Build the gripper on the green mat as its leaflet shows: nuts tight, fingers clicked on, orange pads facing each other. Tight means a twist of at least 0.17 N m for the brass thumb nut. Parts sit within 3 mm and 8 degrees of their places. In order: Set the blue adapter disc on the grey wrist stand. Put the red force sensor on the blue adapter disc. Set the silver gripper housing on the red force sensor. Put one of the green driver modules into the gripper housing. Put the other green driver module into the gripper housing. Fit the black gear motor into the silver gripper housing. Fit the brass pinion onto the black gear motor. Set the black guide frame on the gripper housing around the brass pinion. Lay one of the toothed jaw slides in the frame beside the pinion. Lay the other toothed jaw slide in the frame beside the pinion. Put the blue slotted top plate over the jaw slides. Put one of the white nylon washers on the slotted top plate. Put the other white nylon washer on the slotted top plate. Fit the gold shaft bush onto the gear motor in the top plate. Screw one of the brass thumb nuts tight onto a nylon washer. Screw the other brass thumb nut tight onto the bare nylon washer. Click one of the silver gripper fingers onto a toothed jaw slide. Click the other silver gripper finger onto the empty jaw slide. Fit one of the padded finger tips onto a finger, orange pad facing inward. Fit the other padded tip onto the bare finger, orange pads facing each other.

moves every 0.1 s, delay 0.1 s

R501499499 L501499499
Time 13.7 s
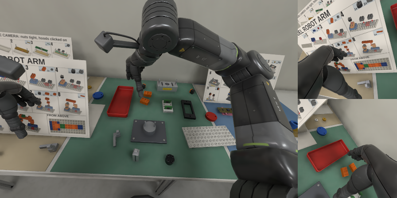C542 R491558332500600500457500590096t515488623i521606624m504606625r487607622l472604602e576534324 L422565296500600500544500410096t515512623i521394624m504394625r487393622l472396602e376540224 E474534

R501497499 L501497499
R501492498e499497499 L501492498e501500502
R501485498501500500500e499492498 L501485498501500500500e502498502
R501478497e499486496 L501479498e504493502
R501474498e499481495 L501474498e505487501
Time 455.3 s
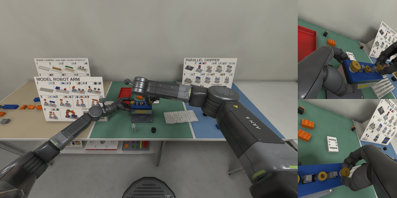C545 R502622364500600500564500577017t512528624i524560626m507561625r490540561l479540555e560570315 L474631363594534500500500400053t515487624i524419625m506419625r490457556l478458551e394608269 E500545

hold
Rt504511498i499493498m499497499r500501498l500501498
hold
Rt503508498i499495498m500498499
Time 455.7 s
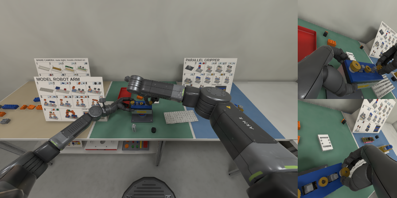C545 R503622363500600500574500567017t513528624i524560626m506561625r490541558l479540553e557571315 L474631363594534500500500400053t515487624i524419625m506419625r490457556l478458551e394608269 E500545

R500499499500497500500t501502499i499498499m501499499r500500501l500499501
R500499499500490500500t500499500i500501500m501500500r500499501l500499501
R501499499500473500500t500499500i500501500m500501500
R501499499500456500500t500498500i500501500m500502500e542491498
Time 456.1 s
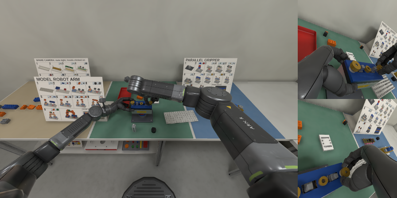C545 R502622363500600500570500571019t513527624i524561626m507562625r490541558l478540552e558571315 L474631363594534500500500400053t515487624i524419625m506419625r490457556l478458551e394608269 E500545

R501499499500447501500t500498500i500502500m500503500
R502499499500445501500t502503500i500494500m500501501r500500508l501499507
R502499499500444501500t502503500i500493500e546493490
R501498499500449501500i500492499m499500500
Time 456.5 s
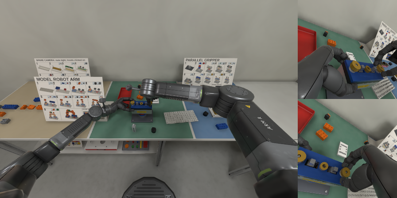C545 R502622363500600500513500599023t513526625i524562626m507565625r490540559l478539554e575568313 L474631363594534500500500400053t515487624i524419625m506419625r490457556l478458551e394608269 E500545

R501498499t500506499i499495498m500498499
R502499499501497501500t499512497i498494497m500496498r500500498l500501498
R501499499500525500500t500517495i497492496m500494497r500500497l501500497
R501499499500544500500i498491496l501500497
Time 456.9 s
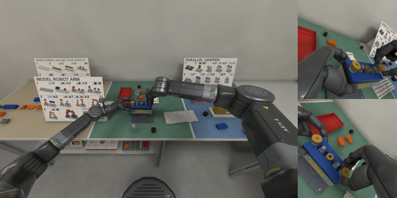C545 R502621363500600500471500596019t516528625i525560626m506563625r490540565l479539559e584566311 L474630363594534500500500400053t515487624i524419625m506419625r490457556l478458551e394608269 E500545

R501498500500554500500i498489497m499494499r500500497l501501497e458504510
R502498500501555500500i498490497m500494498r500500497l501500498
R502498500501556499500l500500498
R502498499500552499500r500500497l500500498e450507503
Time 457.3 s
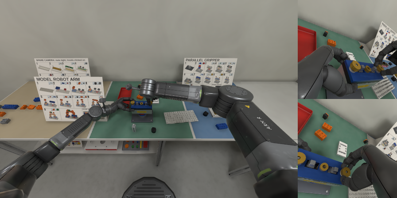C545 R502622363499600500534500594017t513529624i525559626m506563625r490540561l479540555e570569314 L474631363594534500500500400053t515487624i524419625m506419625r490457556l478458551e394608269 E500545

R502498498500533499500
hold
R502498498500502500500t505515496i498492497m499494498r500501498l500501498
Lt499485498m500507498
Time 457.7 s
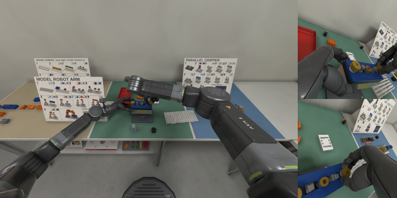C545 R503622363500600500574500567017t512529624i524558626m507563624r490540559l479540553e557571314 L474631363594534500500500400053t515487624i524419625m506419625r490457556l478458551e395608269 E500545

hold
R501498498500498500500t502507499i499496499m500497499l500500501
R502498498500495500500t499500500i500501500m501500500r500499501
R502498498500481500500t500499500m501501500
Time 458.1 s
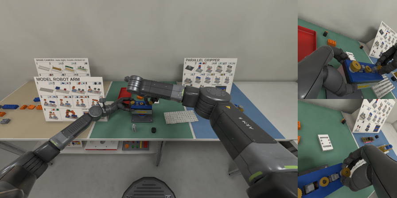C545 R502622363500600500574500567017t513529624i524558626m506563625r491541557l479541552e557571315 L474631363594534500500500400053t515487624i524419625m506419625r490457556l478458551e394608269 E500545

R502499498500462500500t500499500i500501500m500502500
R502499498500449500500t500498500i500502500m500503500e547490497
R502499498500444500500t501500500i499500500m499501501r500500502l501499502
R501499498500443501500t502503500i499497499m500496501r499500508l500499507
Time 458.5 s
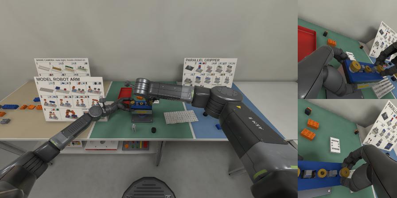C545 R503622363500600500541500591022t513526625i525561626m507565625r491540558l478540553e568569314 L474631363594534500500500400053t515487624i524419625m506419625r490457556l478458551e394608269 E500545

R500499498500443501500e544494489
R499498498500458501500m500494500
R500498498501480501500m500494499
R500499498500509501500m500494499
